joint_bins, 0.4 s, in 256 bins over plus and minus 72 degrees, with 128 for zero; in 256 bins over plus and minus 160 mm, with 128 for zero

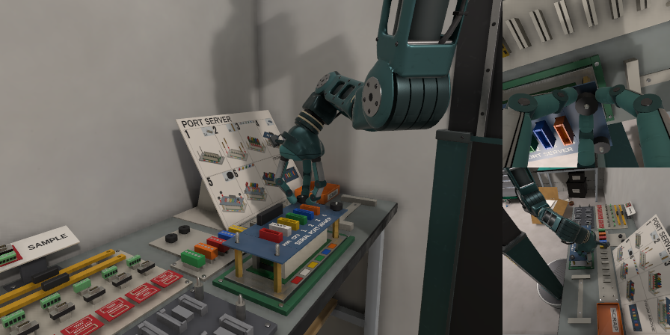R joints 106 6 93 40 -99 95, 55 -340 90, -1 0 -100, -97 24 1, 26, tips 0 -21 152, 19 11 151, -18 11 152. Torso joints 813. Base. Camera 415 270 320, -35 -91 -22, -93 37 -3

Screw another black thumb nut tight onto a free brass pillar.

128 128 129 128 127 128 11 128 138 124 115 121 122 138 122 122 128 128 128 128
